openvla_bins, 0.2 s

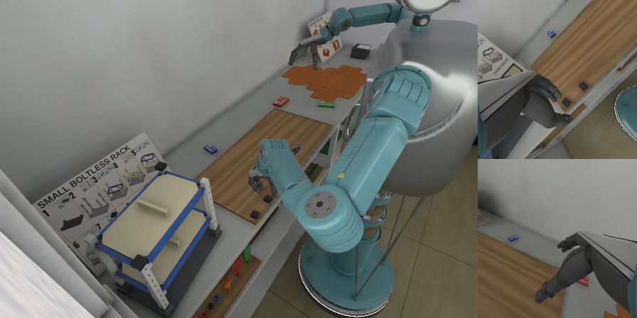R 280 -414 1189, -20 91 38, -80 -37 48, 96, tips 15 -12 123, 21 106 124, 4 106 125. L 94 106 904, 31 80 52, 68 19 -71, 41, tips 15 -19 125, 21 -75 125, 4 -75 125. Base. Camera 835, -6 -76 -65

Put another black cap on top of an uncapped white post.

128 128 128 128 128 128 255 128 128 128 128 128 128 128 128 128 138 128 163 132 124 140 108 128 128 128 128 128 128 128 128 128 128 128 128
